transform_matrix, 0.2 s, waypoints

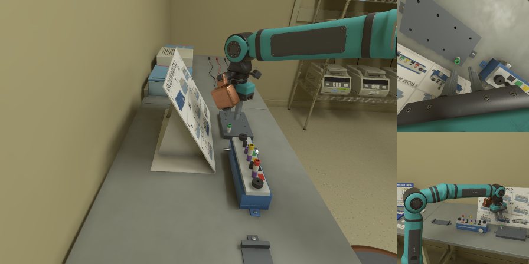R 424 -576 101, 0 0 -100, -53 85 0, 27. Base. Camera 745 104 468, -24 -82 -52, -97 25 6
matrix: -0.850 -0.527 0.000 0.424 -0.527 0.850 0.003 -0.576 -0.002 0.003 -1.000 0.101; gripper: 0.027
base: 0.000 0.000 0.000

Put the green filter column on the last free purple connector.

matrix: -0.850 -0.528 -0.007 0.421 -0.527 0.850 -0.003 -0.594 0.007 0.002 -1.000 0.081
base: -0.001 0.001 0.000
